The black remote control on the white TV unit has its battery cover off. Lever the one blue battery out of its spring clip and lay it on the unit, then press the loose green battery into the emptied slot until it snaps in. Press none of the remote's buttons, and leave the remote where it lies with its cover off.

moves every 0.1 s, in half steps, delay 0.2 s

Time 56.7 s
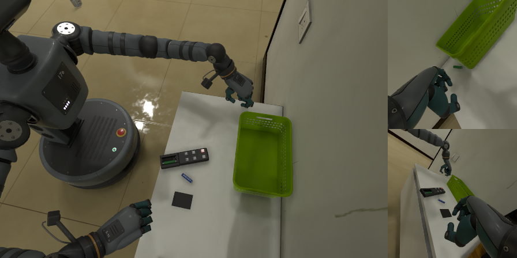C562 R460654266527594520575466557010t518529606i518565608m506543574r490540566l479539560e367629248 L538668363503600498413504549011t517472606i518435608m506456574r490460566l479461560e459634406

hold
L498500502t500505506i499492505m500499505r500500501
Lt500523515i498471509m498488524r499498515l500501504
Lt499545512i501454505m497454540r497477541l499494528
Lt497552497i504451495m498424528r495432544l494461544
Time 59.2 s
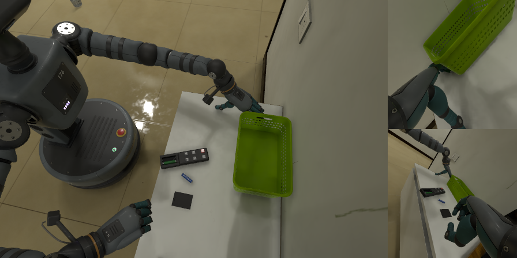C562 R460654266527594520575466557010t518529606i518565608m506543574r490540566l479539560e367629248 L538676353502600499412502548096t515536606i521370607m504369607r487370604l469376585e458636398

L496506512m500502501
L494504513m499502502
L494504513m499503502
L494504511
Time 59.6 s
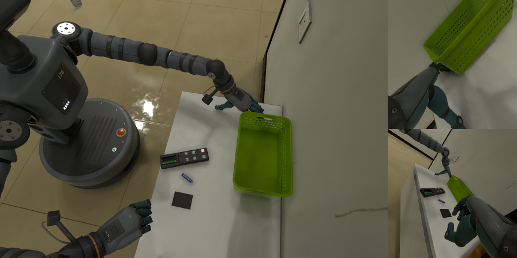C562 R460654266527594520575466557010t518529606i518565608m506543574r490540566l479539560e367629248 L538676354503600499412503548096t515536606i521370607m505368607r487370604l469376585e458637400

L494502511
L496500514m500499500
L496500512i500502502
hold
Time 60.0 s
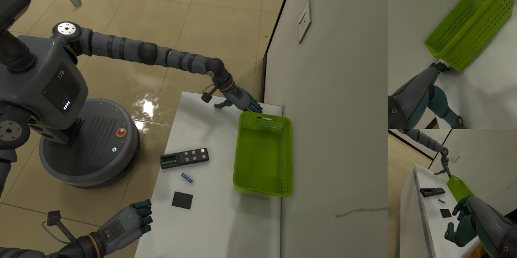C562 R460654266527594520575466557010t518529606i518565608m506543574r490540566l479539560e367629248 L537677357502600499412503548096t515536606i521369606m504371609r487370604l469376585e458638402

hold
L498498502i500502501
L498494502
L498488502i500502501
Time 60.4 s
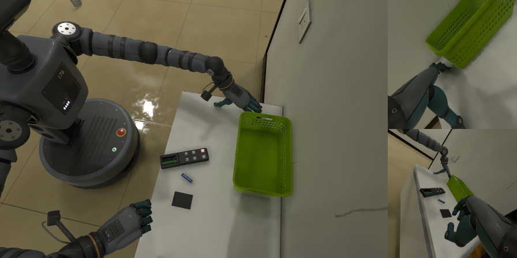C562 R460654266527594520575466557010t518529606i518565608m506543574r490540566l479539560e367629248 L537677358502600499412503548096t515536606i521369607m504370609r487370604l469376585e458638403

L498484498i500502501
L499484494i500499500
L499490492
L499494494
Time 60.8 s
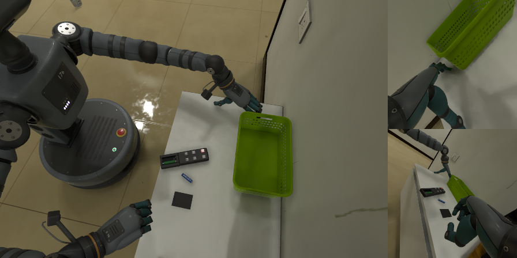C562 R460654266527594520575466557010t518529606i518565608m506543574r490540566l479539560e367629248 L537674357502600499412502548096t515536606i521372608m504370609r487370604l469376585e458637402

hold
hold
hold
L496506501
L496512499
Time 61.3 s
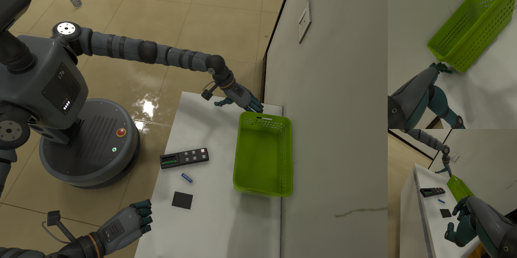C562 R460654266527594520575466557010t518529606i518565608m506543574r490540566l479539560e367629248 L537673356502600499412502548096t515536606i521370607m504370609r487370604l469376585e458636401

L496514499
L496510499
L498508502
L497508504m500501500
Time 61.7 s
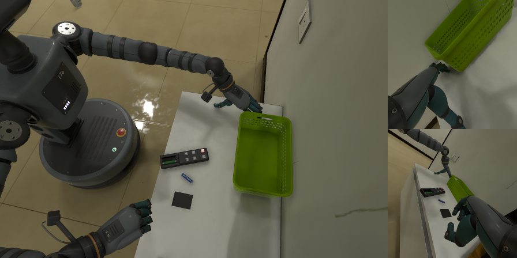C562 R460654266527594520575466557010t518529606i518565608m506543574r490540566l479539560e367629248 L537676356502600499412502548096t515536606i521370607m504369608r487370604l469376585e458637401

L495508503
L491508505
L481506503
R500498502 L471504502
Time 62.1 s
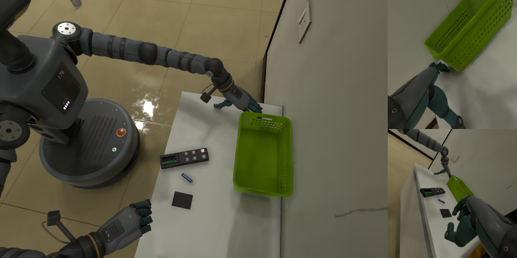C562 R460654266527594520575466557010t518529606i518565608m506543574r490540566l479539560e367629248 L536676356503600498412503548096t515536606i521370607m503368607r487370604l469376585e458639403

L461504502m501504503
L451504501m501505503
L447504500i500501500
L447500502m501501500
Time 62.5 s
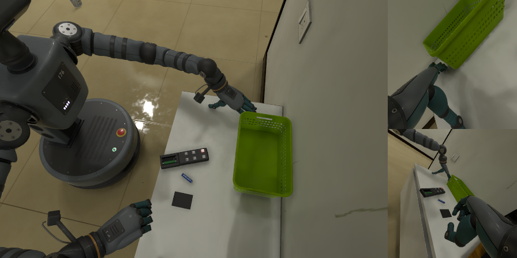C562 R460654266527594520575466557010t518529606i518565608m506543574r490540566l479539560e367629248 L529677356503600499412503548096t515536606i521369607m504370609r487370604l469376585e456645409

L447498500m500498499
L449498500
L449500500e492510525
L449500500
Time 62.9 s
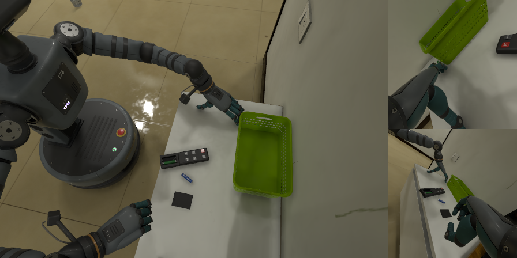C562 R460654266527594520575466557010t518529606i518565608m506543574r490540566l479539560e367629248 L517677356502600499412503548096t515536606i521370607m504370608r487370604l469376585e453650416

L449500502
L449498500
L451498501
L453500501
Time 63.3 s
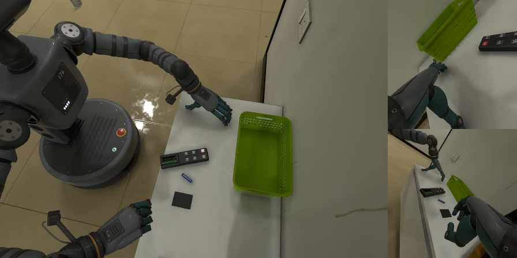C562 R460654266527594520575466557010t518529606i518565608m506543574r490540566l479539560e367629248 L506677356502600499412503548096t515536606i521370607m504370608r487370604l469376585e451653422

L458500500
L465500501
L477500503
L486500500
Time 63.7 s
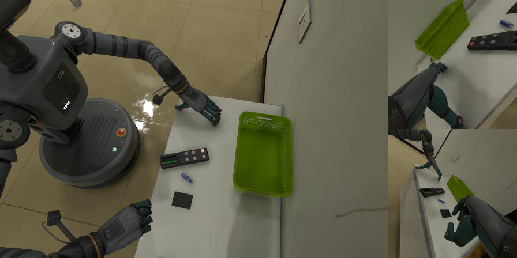C562 R460654266527594520575466557010t518529606i518565608m506543574r490540566l479539560e367629248 L497677356502600499412503548096t515536606i521370607m504370608r487370604l469376585e449655425

hold
hold
hold
L509494505
L523490512502500502500
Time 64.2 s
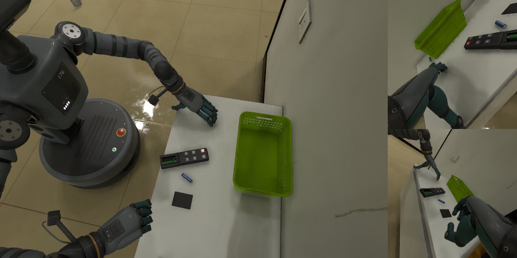C562 R460654266527594520575466557010t518529606i518565608m506543574r490540566l479539560e367629248 L495677356502600499412502548096t515536606i521370607m504370608r487370604l469376585e448655425

L542486518
L555484523501500504500
L564484518
L570486509
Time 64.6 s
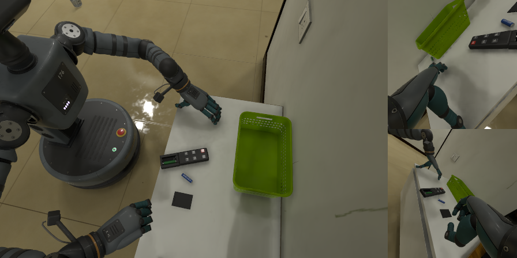C562 R460654266527594520575466557010t518529606i518565608m506543574r490540566l479539560e367629248 L502675358500600500412500548096t515536606i521370607m504370608r487370604l469376585e451652424

L571492499500500500500
L572496491
L567498486
L559500485
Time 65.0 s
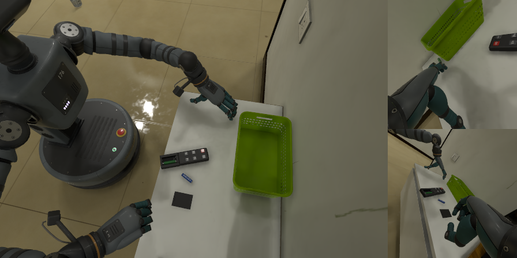C562 R460654266527594520575466557010t518529606i518565608m506543574r490540566l479539560e367629248 L518673359498600500412498548096t515536606i521370607m504370608r487370604l469376585e455646415

L551502485
L541504486
L530508488
L519510493
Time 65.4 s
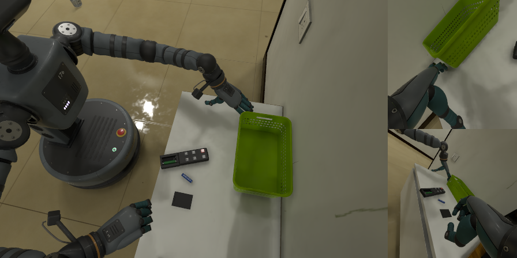C562 R460654266527594520575466557010t518529606i518565608m506543574r490540566l479539560e367629248 L529673356497600500412497548096t515536606i521370607m504370608r487370604l469376585e458640407

L509508497
L502504498500500498500
L500506500
L498508502
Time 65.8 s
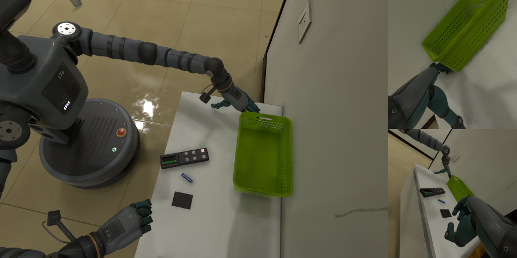C562 R460654266527594520575466557010t518529606i518565608m506543574r490540566l479539560e367629248 L534675354498600501412498548096t515536606i521370607m504370608r487370604l469376585e458637400

L498508502
L498506502
L495506503
L491504505
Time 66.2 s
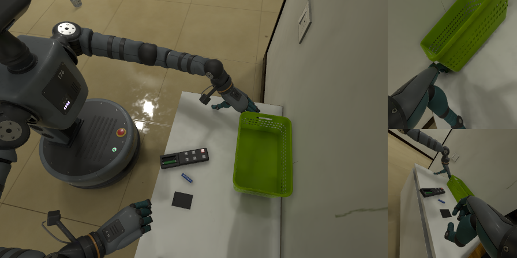C562 R460654266527594520575466557010t518529606i518565608m506543574r490540566l479539560e367629248 L534676354499600501412499548096t515536606i521370606m504370608r487370604l469376585e458638400

L487504508
L480502511
L476502513i499502502
L474502512i499503502
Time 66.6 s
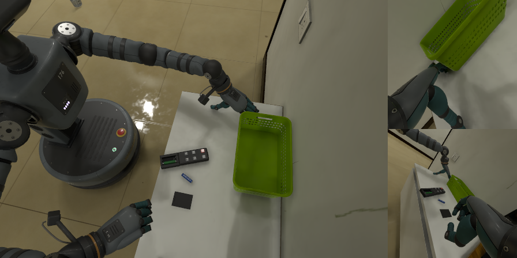C562 R460654266527594520575466557010t518529606i518565608m506543574r490540566l479539560e367629248 L533677355499600501412499548096t515536606i522369606m503369608r487370604l469376585e457641404

L476500511m501501501
L481500507
L487502504i498502502m502502501
hold
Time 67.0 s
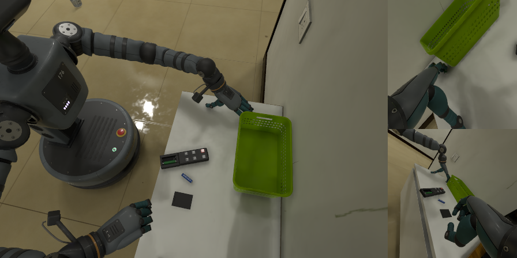C562 R460654266527594520575466557010t518529606i518565608m506543574r490540566l479539560e367629248 L528677357499600501412499548096t515536606i522370607m503369608r487370604l469376585e456644409

hold
Li498502501
L497502504
L491502507
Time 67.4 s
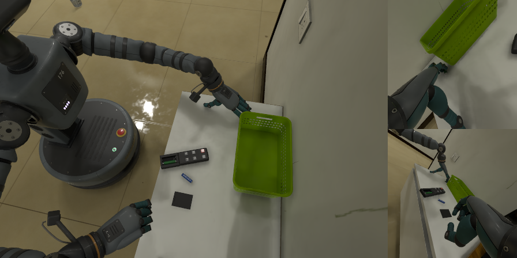C562 R460654266527594520575466557010t518529606i518565608m506543574r490540566l479539560e367629248 L527677357499600500412499548096t515536606i522370608m503369608r487370604l469376585e456645410

L482502511
L469502518m503503502e493510531
L458502522
L452502525
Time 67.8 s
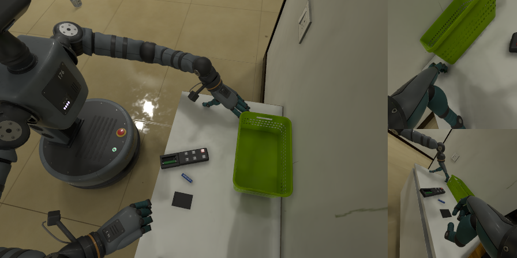C562 R460654266527594520575466557010t518529606i518565608m506543574r490540566l479539560e367629248 L524677359499600500412499548096t515536606i522370607m503369608r487370604l469376585e455647414

L449502527i497501500m503502501
L447500528
L447500528
L449500527
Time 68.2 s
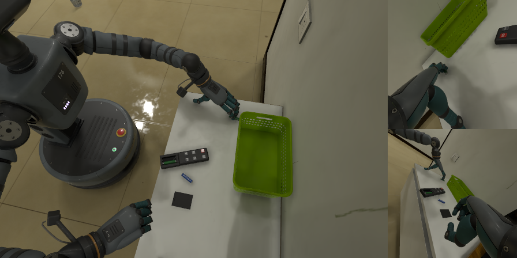C562 R460654266527594520575466557010t518529606i518565608m506543574r490540566l479539560e367629248 L514677364500600500412500548096t515536606i522371608m503371609r487370604l469376585e451651425

L451500527i497499499
L451500527m504500500
L452500525
L458500522i496500500
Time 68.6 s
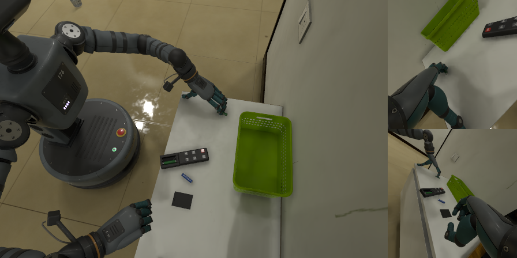C562 R460654266527594520575466557010t518529606i518565608m506543574r490540566l479539560e367629248 L504677369500600500412499548096t515536606i522371607m503371609r487370604l469376585e447653432

L467502517
L478502511
L487500508m504501500
Li496501501
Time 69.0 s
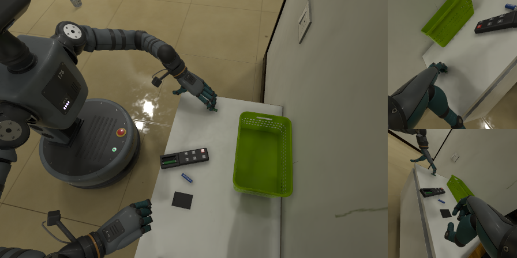C562 R460654266527594520575466557010t518529606i518565608m506543574r490540566l479539560e367629248 L495677374499600500412499548096t515536606i522370606m504369608r487370604l469376585e442654440

hold
L500498500i496502501
L500494500
L500488502
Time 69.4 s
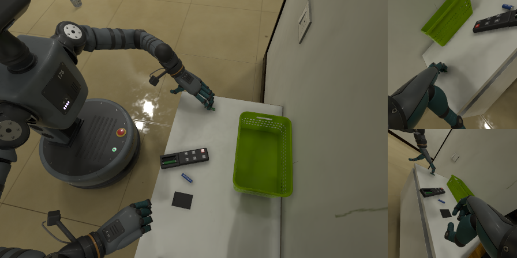C562 R460654266527594520575466557010t518529606i518565608m506543574r490540566l479539560e367629248 L494677375499600501412499548096t515536606i522369607m504369608r487370604l469376585e442654440

L500484502m504501501
L501486504i495501500
L503492509m504500500
L503496507
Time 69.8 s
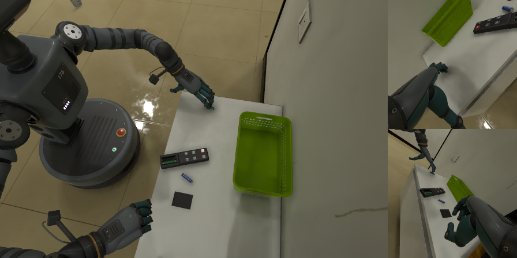C562 R460654266527594520575466557010t518529606i518565608m506543574r490540566l479539560e367629248 L494674375498600501412498548096t515536606i522371607m504371609r487370604l469376585e443652440

Li495500500
Lm505499500
hold
Li495500499m505499499
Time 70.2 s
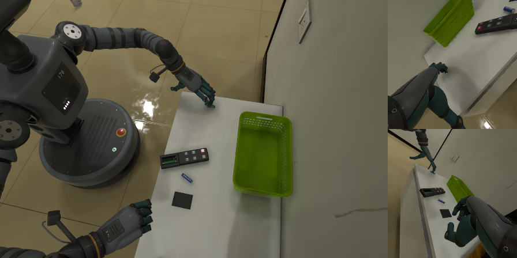C562 R460654266527594520575466557010t518529606i518565608m506543574r490540566l479539560e367629248 L494674376498600501412498548096t515536606i521371607m504370609r487370604l469376585e443652440

hold
Lt500497503i497504503m502504503r500503503l501503504
L498498500t500491508i499510509m501510509r500509508l502508509
L497496495t500488510i500512510m500512510r500511510l502511511
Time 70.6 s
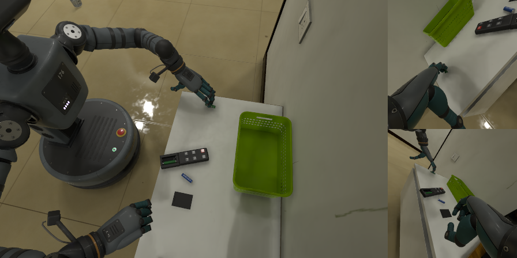C562 R460654266527594520575466557010t518529606i518565608m506543574r490540566l479539560e367629248 L494674376499600501412498548096t515536606i521370607m504370608r487370604l469376585e443652440

L495492491t500490507i500513509m500513509r500512509l501511510
L494490489t500493504i500514509m500513508r500513508l501512509
L494490487t500495503i500511507m500511507r500512507l500505503
L494490485t500496502i500507503m500505503r500505503l500504503
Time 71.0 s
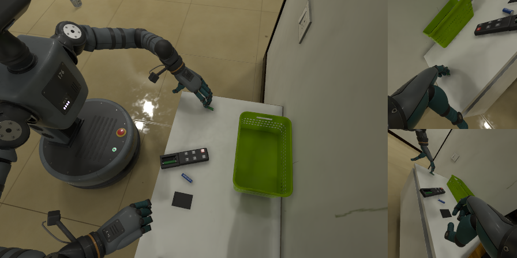C562 R460654266527594520575466557010t518529606i518565608m506543574r490540566l479539560e367629248 L493673374499600501412498548096t515524616i521385619m504385620r488383616l471389598e444652439

L494490485t500496502i500504501m500503501r500504502
L492490485t500493504
L492492485t500500499i500501501m500503501
L492496485t500489502i500507503m500505501
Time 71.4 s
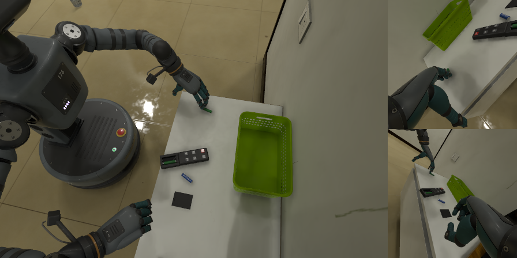C562 R460654266527594520575466557010t518529606i518565608m506543574r490540566l479539560e367629248 L492671371498600501412498548096t515518620i521394624m504393625r488392621l471395602e445652436

L493498483t500496501i501500500m499500500
L493498483t500494502i500501500m500501500
L493500483t500488503i500503500m500503500
L493500483t500502501i500495499m500498500
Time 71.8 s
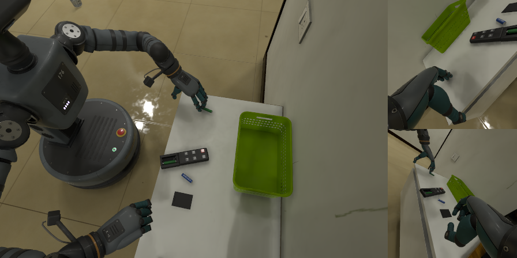C562 R460654266527594520575466557010t518529606i518565608m506543574r490540566l479539560e367629248 L491670367499600501412498548096t515511622i521398626m504395626r488393621l472395602e447652433

L493498483t500503500i500496499m500499500
L492498485t500507499i500492498m500497500
L493500483
L492500485
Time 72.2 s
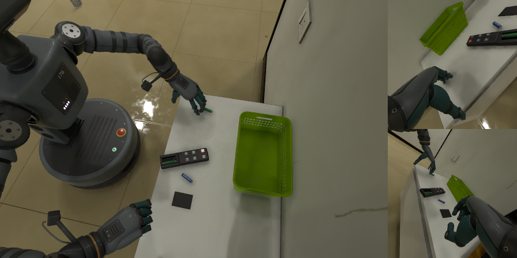C562 R460654266527594520575466557010t518529606i518565608m506543574r490540566l479539560e367629248 L489670363499600501412498548096t515510624i521398626m504395626r488393621l472395602e448652430

L496498489
L497498493
hold
hold
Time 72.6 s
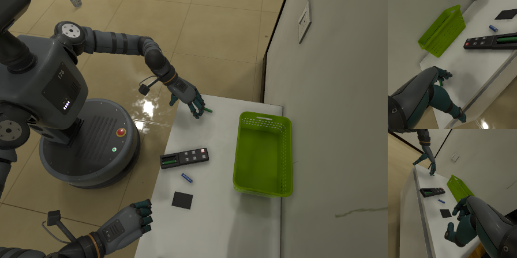C562 R460654266527594520575466557010t518529606i518565608m506543574r490540566l479539560e367629248 L488669360499600501412498548096t515512623i521397625m504394626r488393621l472395602e449652428

hold
L503500507
L512500516
L520500525498500498500
L529498533
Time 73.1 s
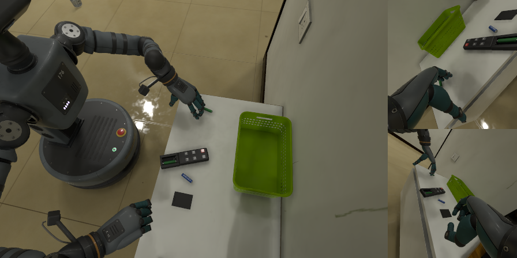C562 R460654266527594520575466557010t518529606i518565608m506543574r490540566l479539560e367629248 L489670360499600501412498548096t515512623i521397625m504394626r488393621l472395602e449652429

L535498538498502498500
L533498537498502498500
L527502533
L522506526498500498500
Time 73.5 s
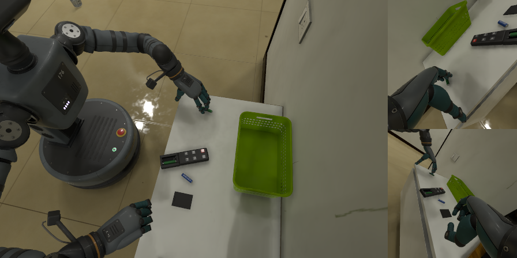C562 R460654266527594520575466557010t518529606i518565608m506543574r490540566l479539560e367629248 L496669367500600500413500549096t515512623i521397625m504394626r488393621l472395602e447651434

L514506516
L505506507500500498500
L500506502e499496504
L498506500
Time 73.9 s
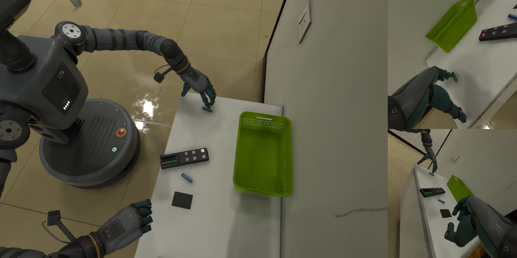C562 R460654266527594520575466557010t518529606i518565608m506543574r490540566l479539560e367629248 L500671372501600499413501549096t515512623i521397625m504394626r488393621l472395602e446651436

L498504500
L498504500
L498502498
L497502495i501497499
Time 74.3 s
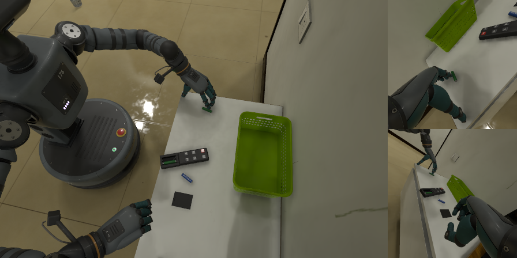C562 R460654266527594520575466557010t518529606i518565608m506543574r490540566l479539560e367629248 L500672372501600499413502549096t515512623i521396625m504394626r488393621l472395602e445651436

L495502495
L493502493i501497499
L495500493
L495500493
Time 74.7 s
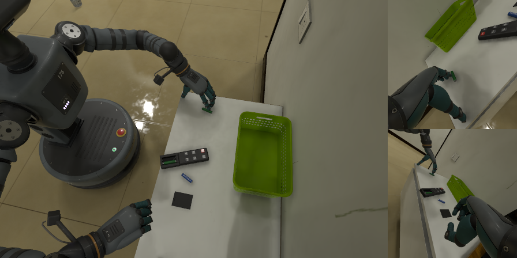C562 R460654266527594520575466557010t518529606i518565608m506543574r490540566l479539560e367629248 L499672371502600499413502549096t515512623i521394624m504394626r488393621l472395602e446651436

L495500493
L495500495
L496500497
Li501501500
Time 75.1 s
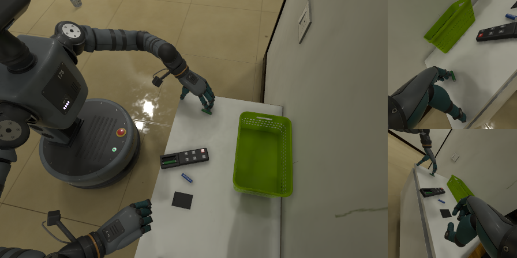C562 R460654266527594520575466557010t518529606i518565608m506543574r490540566l479539560e367629248 L498672369502600499413502549096t515512623i521393624m504394626r488393621l472395602e446652435

L500498500
L500494500
L500490502i500501501
L500486502i499501501
